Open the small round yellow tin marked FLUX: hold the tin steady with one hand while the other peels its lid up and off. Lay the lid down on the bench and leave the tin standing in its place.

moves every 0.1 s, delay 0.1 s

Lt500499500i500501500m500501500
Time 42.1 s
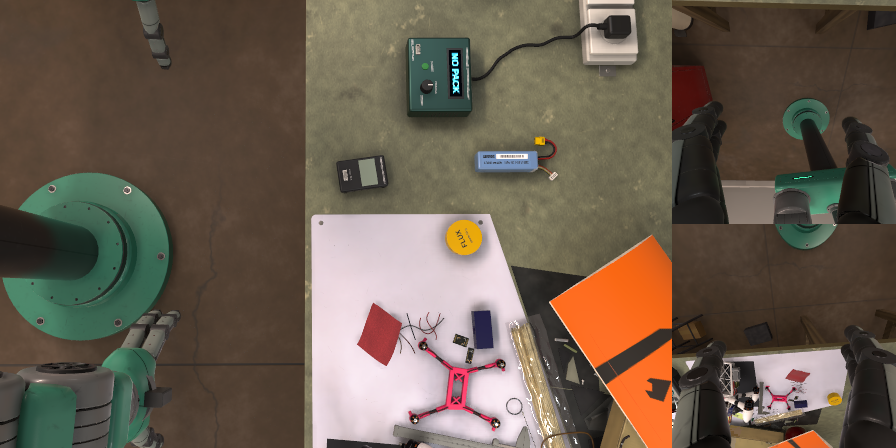C583 R448668222500600500502500600126t500425646i512574647m488574647e387582224 L442675345500600500498500400126t500575645i512426647m488426647e381589338

R510503505501499498500t500506500i500494500m500494500 L507502496498501497500t500494500i500506500m500506500
R525508512502497494500t500512500i500489500m500489500 L518505489496503492500t500488500i500512500m500512500
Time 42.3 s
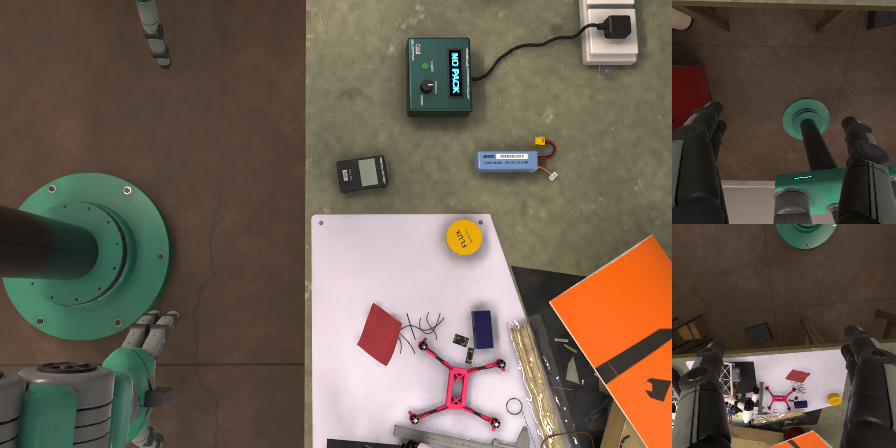C583 R448668222500600500502500600126t500425646i512573647m488573647e387582224 L442676345500600500498500400126t500574646i512427647m488427647e381589338

R538512518503496491500t500511500i500489500m500489500 L527507483494504487500t500489500i500512500m500512500
R544514522504495490500t500509499i500490499m500490499 L530509480492505485500t500490500i500511500m500511500
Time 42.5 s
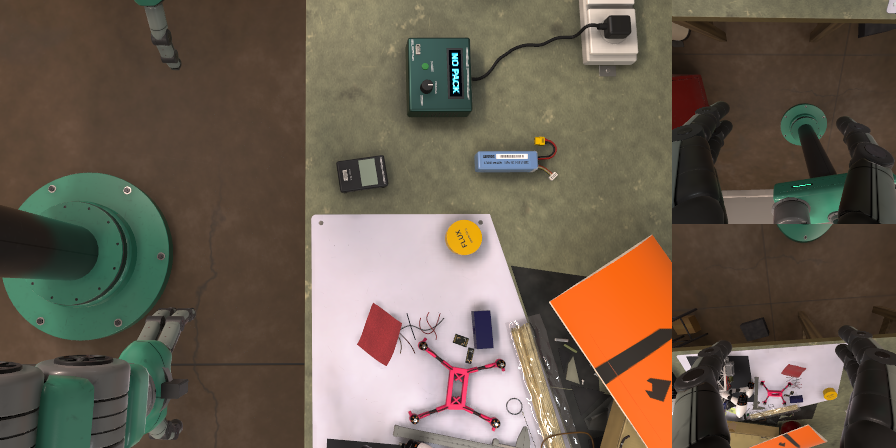C583 R455670225505600502499498600114t500434646i512565647m488565647e389583224 L447677342507600496495497400114t500566646i512435647m488435647e381590339

R546516523504495489500t500507500i500489500m500489500 L532509480491505483500t500493500i500511500m500511500
R547518524504495489500t500506500i500489500m500489500 L534509479492506483500t500495500i500511500m500511500
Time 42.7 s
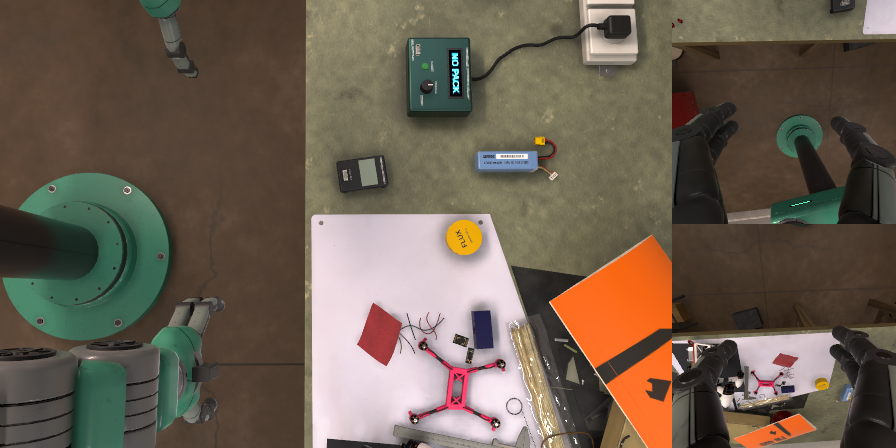C583 R464673229511599505495496600103t500439646i512559647m488559647e394585225 L453679338517598490491491401102t500560646i512442647m488442647e381591340

R547517524504494488500t500506500i500489500m500489500 L534508480492505483500t500495500i500511500m500511500
R548516524504494488500t500506500i500496500m500496500 L533510479492505483500t500494500i500504500m500504500
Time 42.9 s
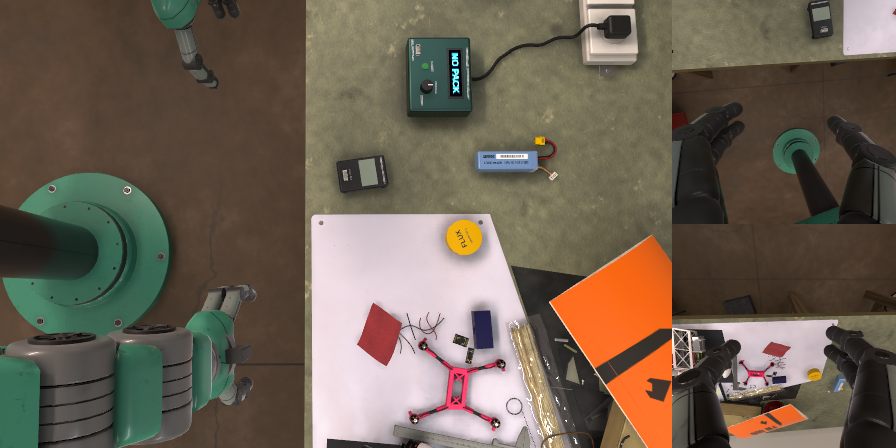C583 R474676234518598508491494599092t500443646i512552647m488552647e399589226 L461680334527595484486487402092t500557646i512449647m488449647e381592342

R547516523505495488500t500507500i500496500m500496500 L533510479491505482500t500492500i500504500m500504500
R547516523505495488500t500503500i500499500m500499500 L533509479491506482500t500491500i500503500m500503500
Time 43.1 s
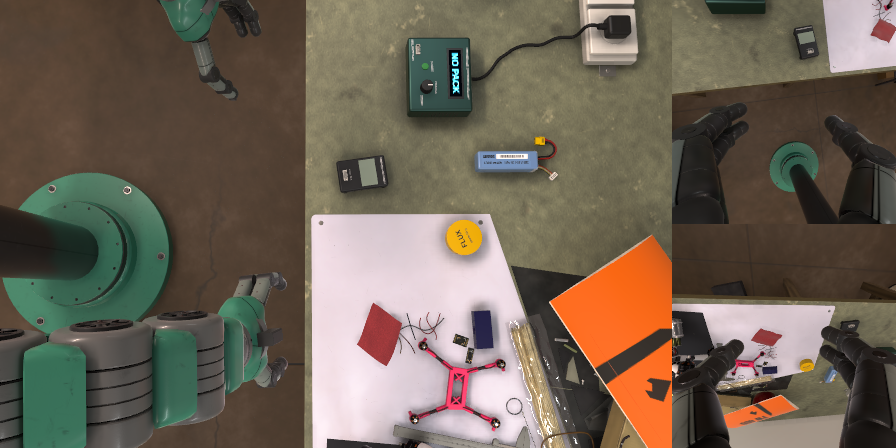C583 R484680239524596511487492599085t500446646i512549647m488549647e405593227 L467682329537590478481484403085t500554646i512452647m488452647e383595344

R548516523504495487500t500505501i500491500m500491500 L534509479491506482500t500499500i500505500m500505500
R548517524504494487500t500500499i500498500m500498500 L534510479491506483500t500488499i500514499m500514499
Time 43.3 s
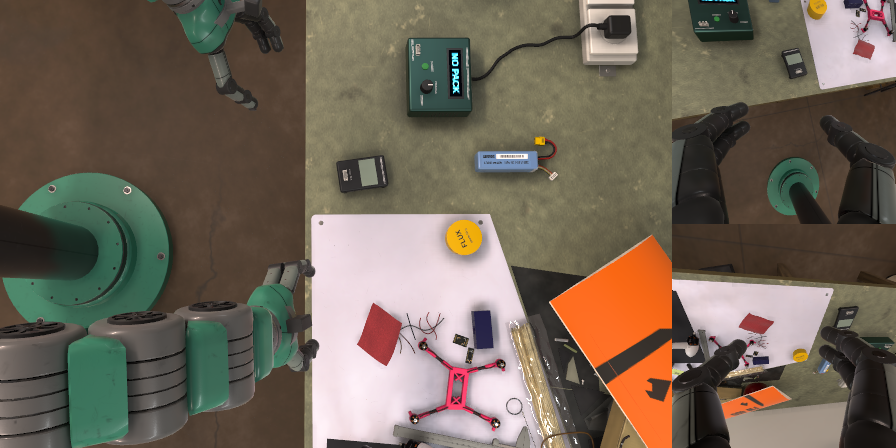C583 R494682244531594515482490598082t500449646i512548647m488548647e410597227 L475684325546584470475480405077t500548646i512454647m488454647e384598347

R548517524504494488500t500502500 L534510478491505482500t500499500i500501500m500501500
R547518524505495488500t500513499i500493499m500493499 L534509479491505482500t500493500i500503500m500503500
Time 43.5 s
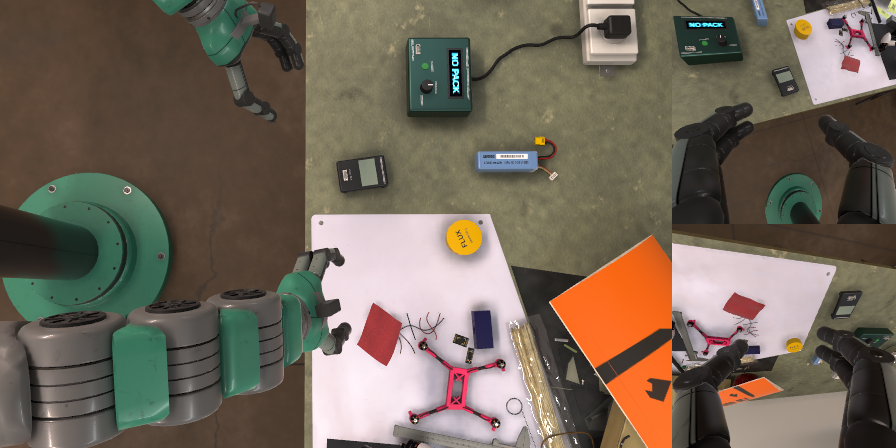C583 R504686249538591519477489597077t500450646i512544647m488544647e416602228 L482686321554576463469478408066t500544646i512461647m488461647e387604351

R546519523505495488500t500503500i500502500m500502500 L533509479491505482500t500503500i500494500m500494500
R543518521504496488500 L533510480492505483500
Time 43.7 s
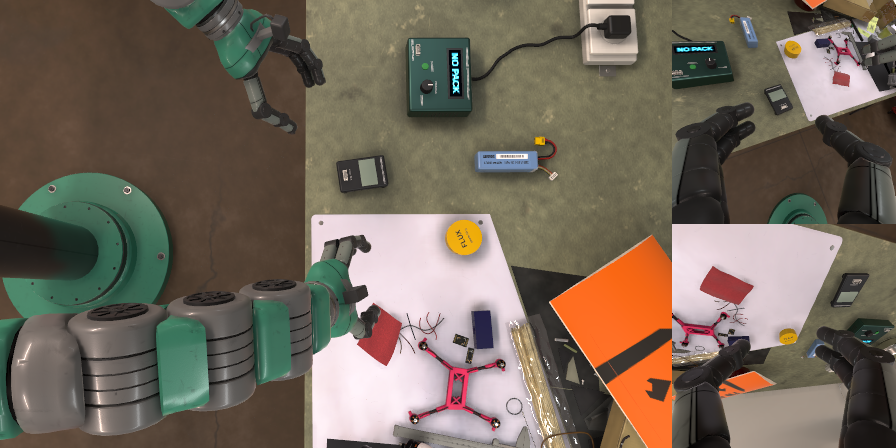C583 R513689254543587524473487595068t500457646i512542646m488542646e422608230 L489687316561567457463476410067t500543646i512459647m488459647e390611355

R540522519503496490500 L532512480492505484500i500496500m500496500
R537522518503496490500i500502500m500502500 L531514481492504484500e514554499
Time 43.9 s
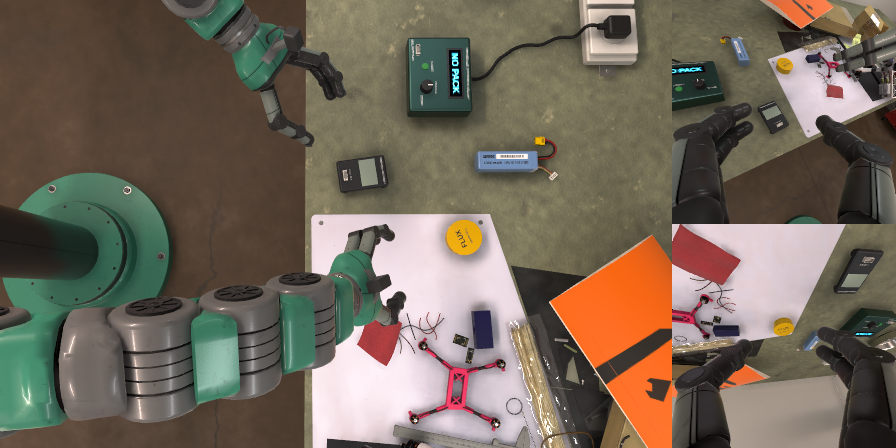C583 R522693258548584527469487594073t500454646i512545647m488545647e428614231 L496689312565558451456476413072t500545646i512457647m488457647e393620358

R535521516503496490500 L528517482493504485500e513553490
R532522516503496491500 L527517484493503486500e515548484
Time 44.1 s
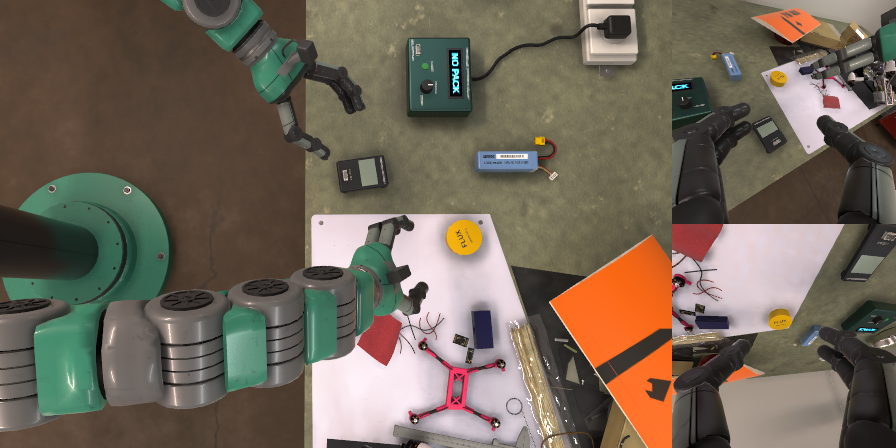C583 R530697261552580530466487593075t500454646i512546647m488546647e433620232 L502691308569548446451476416073t500546646i512456647m488456647e396631358

R531521515503497492500 L526518484493503486500e519543480
R528519514503498493500 L526518485494503487500e521538479
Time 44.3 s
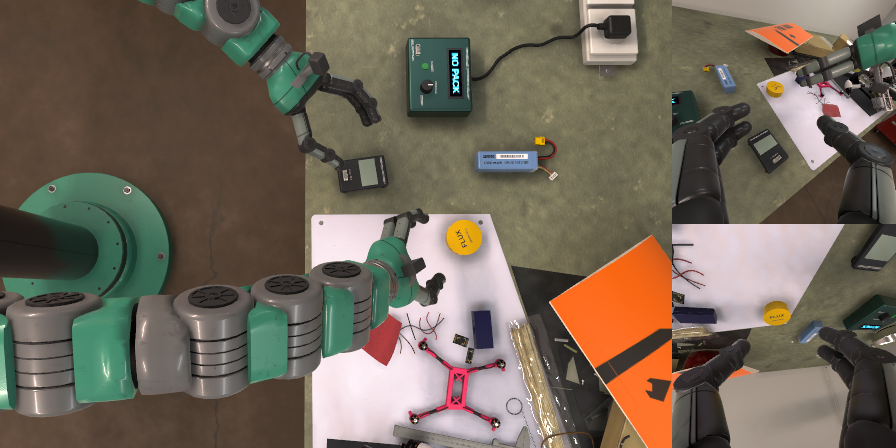C583 R536701265555577534462487592075t500453646i512546647m488546647e437627234 L508694304571539442446476419074t500546646i512455647m488455647e400640354

R524515511503498493500 L525515486494502488500e521536477
R520514510502498494500 L522513487495502489500e520535476
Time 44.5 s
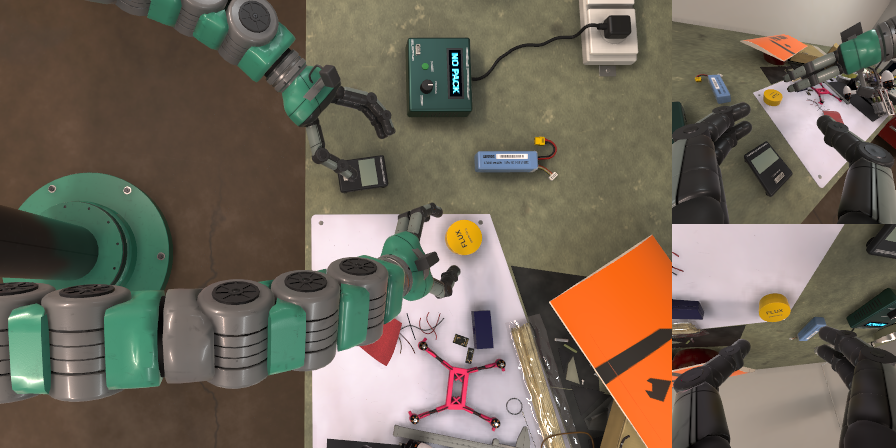C583 R542705267557574536460487591075t500453646i512546647m488546647e441634236 L513698301572530438442478421074t500546646i512455647m488455647e404648350

R518512509501498495500 L521513488495503489500e519537475
R514509507501499496500 L521512488495503489500e520538476
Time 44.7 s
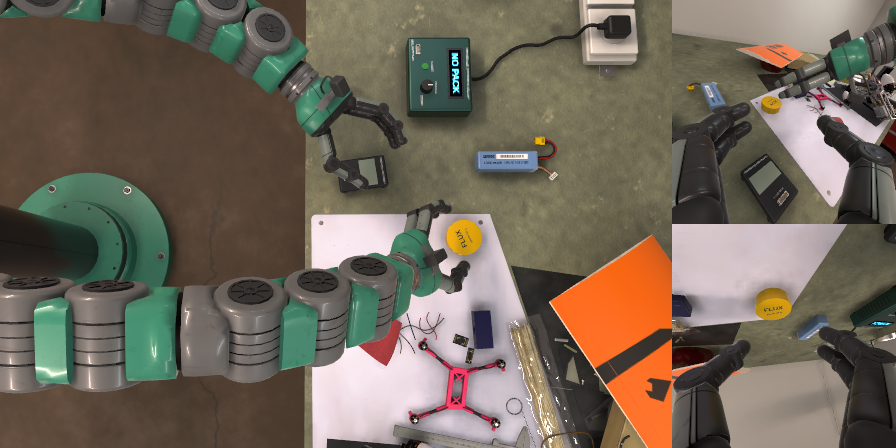C583 R546707269559571538458487590075t500453646i512546647m488546647e444639237 L518700298573523436439479423074t500546646i512455647m488455647e409655345

R511509505501499497500 L520512487495503490500e521538478
R508506504501499497500 L518512489495502491500e519535482
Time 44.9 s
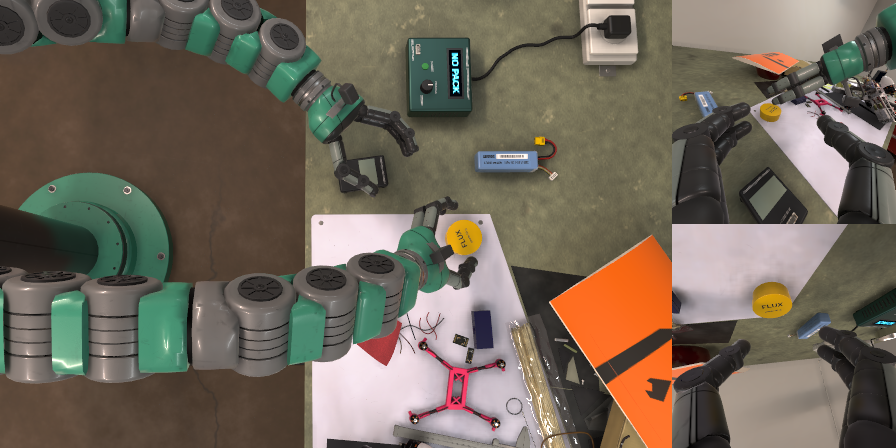C583 R549709271561570539457488589075t500453646i512546647m488546647e446643239 L522703296573516433436481426074t500546646i512455647m488455647e413662340

L515509491496501492500e516530486
L510507494497501495500e510521491
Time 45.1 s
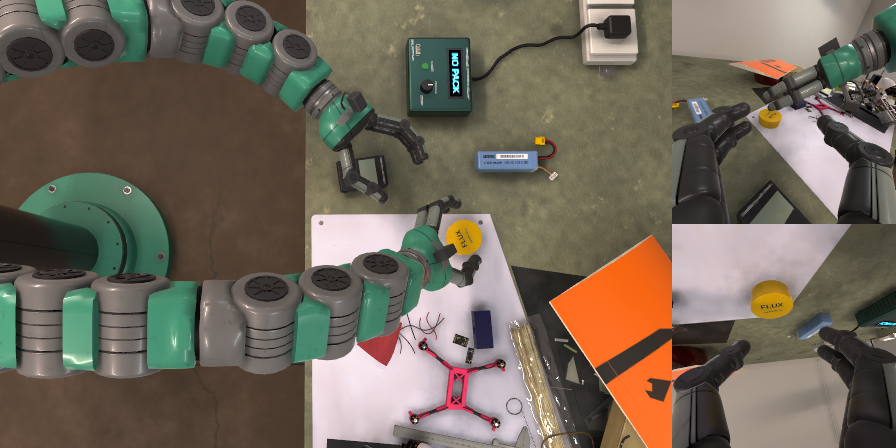C583 R550710271561568540456488589075t500453646i512546647m488546647e447646239 L526705294573509432434483427074t500546646i512455647m488455647e417669336

Le505511495
L501502500499500499500
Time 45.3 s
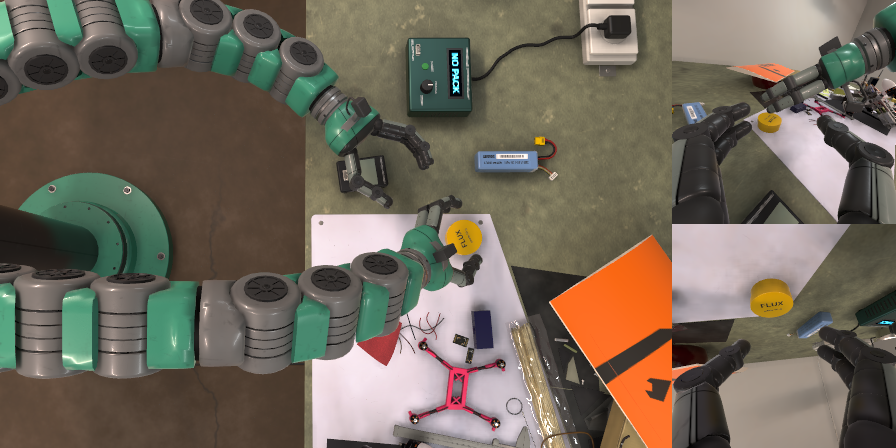C583 R550710271562568540456488589075t500453646i512546647m488546647e447646239 L527706292572506431432484428074t500546646i512455647m488455647e420674334

hold
hold
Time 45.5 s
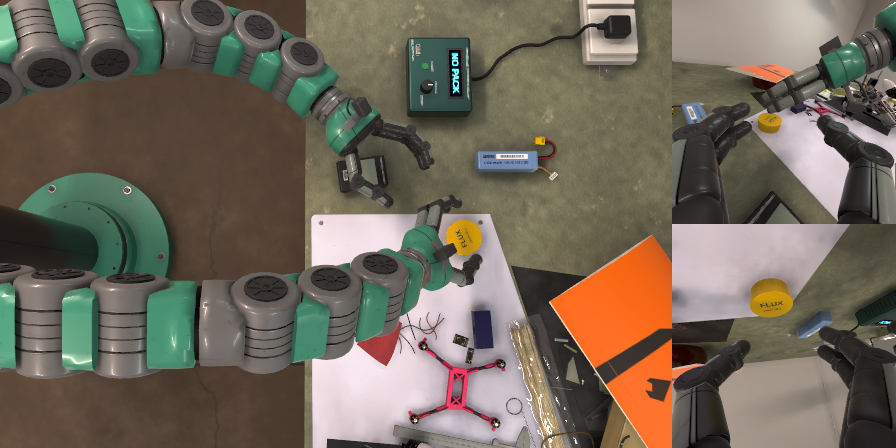C583 R550710272562568540456488589075t500453646i512546647m488546647e447646239 L527706293572505431432484428074t500546646i512455647m488455647e420675334

R504510499 L503503496e504500499
R508521498t500508500i500494500m500494500 L506506493e507502498
